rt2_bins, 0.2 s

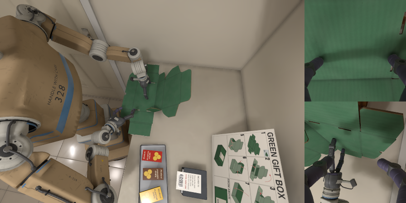R 302 -75 910, 53 66 -53, -84 48 -25, 72, tips 0 -45 146, 0 44 147. L 462 49 858, 14 -6 -99, 38 93 0, 106, tips 0 62 146, 0 -61 146. Base. Camera 403 -403 1670, 7 41 -91, 97 -25 -4

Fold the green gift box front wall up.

0 122 131 121 115 106 141 108 128 128 128 128 128 128 128 128 128 128 128 128 70 128 128 128 128 128 128 128 128 128
